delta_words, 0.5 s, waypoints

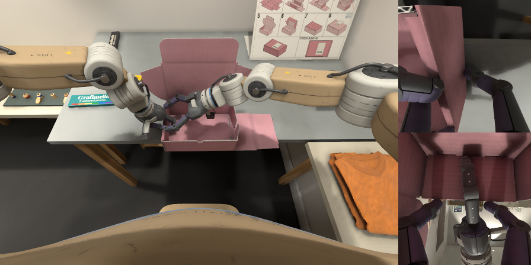R -106 474 332, -85 52 0, 0 1 -100, 66, tips 0 -44 146, 0 39 146. L -121 541 332, 21 96 17, -98 21 -1, 8, tips 0 6 144, 0 -19 145. Base. Head 0 60. Camera 563, 0 87 50, 100 0 0

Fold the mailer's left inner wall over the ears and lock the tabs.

R right 10 up 18 tipnear 1 open 4t500500500i500504500 L up 1 near 1 tipaway 0 close 5t500499500i500503499 B500500500 E500499
